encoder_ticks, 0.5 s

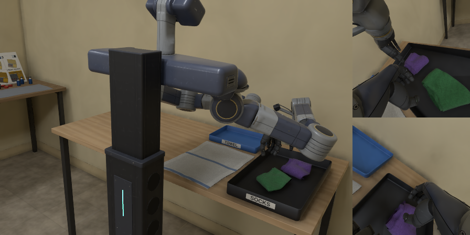R joints 62 72 -83 86 61 -64 27, 566 -320 113, -8 7 -99, 100 -3 -8, 41, tips 15 19 125, 21 75 126, 4 75 125, -12 75 122, -28 78 109. L joints -23 71 -74 65 41 -74 57, 430 -258 112, -10 -2 -99, -86 51 8, 41, tips 15 -19 124, 21 -75 125, 4 -75 125, -13 -75 122, -28 -77 109. Torso joints 571. Base. Camera -788 -641 661, 77 55 -32, 59 -81 3
2755,2866,1102,3022,2740,1318,2355,41,15,19,125,21,75,126,4,75,125,-12,75,122,-28,78,109,1784,2854,1211,2790,2513,1205,2700,41,15,-19,124,21,-75,125,4,-75,125,-13,-75,122,-28,-77,109,571,0,0,2048

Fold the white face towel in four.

2796,2829,1044,3248,2613,1261,2529,39,15,19,124,21,73,126,4,74,125,-12,76,121,-28,77,109,2032,2779,1147,3117,2435,1069,2803,40,14,-19,124,21,-74,125,4,-75,125,-13,-76,122,-28,-77,109,571,0,0,2048
